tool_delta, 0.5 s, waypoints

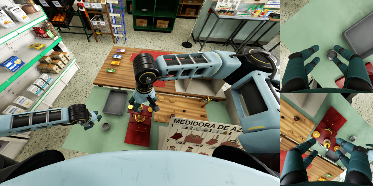R 15 403 199, 0 100 0, -87 0 -49, 48, tips 19 -32 131, 19 32 131, -19 32 131, -19 -32 131. L -298 599 178, -15 98 14, 69 0 72, 36, tips 19 26 131, 19 -26 131, -19 -26 131, -19 26 131. Base. Camera 729, 0 84 55, 100 0 0

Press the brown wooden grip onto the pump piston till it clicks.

R501403515500500499501t500500500i500500500m500500500r500500500 L500500500500500500501t500500500i500501500m500500500r500500500 B500500500
